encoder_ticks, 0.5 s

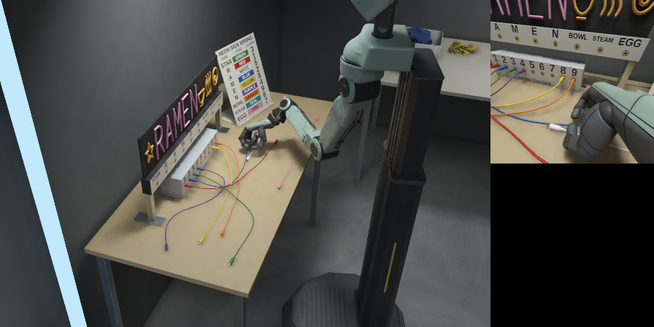R joints 63 20 76 47 -85 -35, 478 -382 881, 19 45 -87, 95 -31 4, 2, tips 22 41 128, 24 72 131, 8 52 89, -14 48 79. Torso joints 718. Base. Camera 323 1687 2305, 7 -81 -59, -100 -9 0
2768,2279,2918,2577,1083,1652,2,22,41,128,24,72,131,8,52,89,-14,48,79,718,0,0,2048

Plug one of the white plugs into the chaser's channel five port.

2771,2286,2888,2577,1095,1636,2,22,40,128,23,72,132,8,52,90,-14,48,79,718,0,0,2048
